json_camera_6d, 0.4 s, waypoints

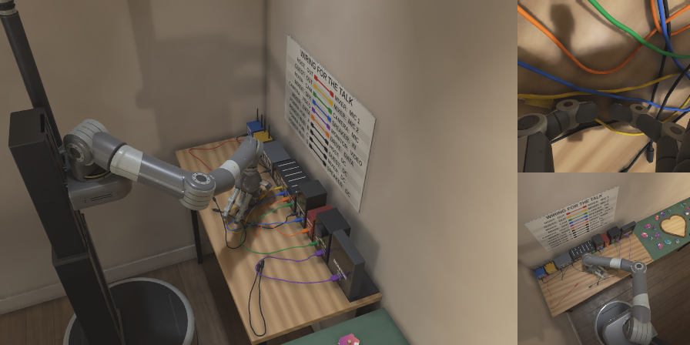R -43 144 1973, -5 85 52, -56 41 -72, 12, tips 0 -19 158, 30 125 157, 0 16 160, -30 125 157. Base. Camera 1382, -1 -77 -64
{"arm": {"position": [-0.043, 0.144, 1.973], "rotation": [0.828, 0.326, -0.457, -0.560, 0.411, -0.719], "gripper": 0.012, "thumb": [0.000, -0.019, 0.158], "index": [0.030, 0.125, 0.157], "middle": [0.000, 0.016, 0.160], "ring": [-0.030, 0.125, 0.157]}, "base": [0.000, 0.000, 0.000]}

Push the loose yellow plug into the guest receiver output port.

{"arm": {"position": [-0.049, 0.140, 1.958], "rotation": [0.808, 0.345, -0.478, -0.587, 0.398, -0.705], "gripper": 0.012, "thumb": [0.000, -0.018, 0.158], "index": [0.030, 0.125, 0.157], "middle": [0.000, 0.017, 0.160], "ring": [-0.030, 0.125, 0.157]}, "base": [0.000, 0.000, 0.000]}
